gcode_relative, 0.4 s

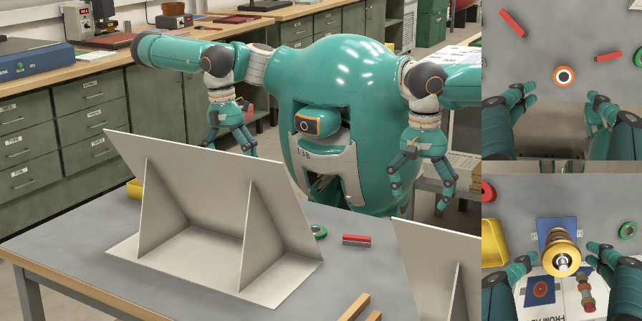R 428 -77 128, 0 10 -100, 0 100 10, 74, tips 0 -46 145, 12 45 147, -12 45 147. L 370 347 114, 0 0 -100, 0 -100 0, 78, tips 0 48 145, 12 -47 147, -12 -47 147. Base. Camera 1498 726 637, -76 -55 -35, -57 82 -5

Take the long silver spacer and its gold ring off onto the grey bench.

T1 G91 G1 X-0.2 Y0.0 Z-13.4 A0.0 B0.0 C0.0 S74.4
T2 G91 G1 X0.0 Y0.0 Z0.0 A0.0 B0.0 C0.0 S78.0
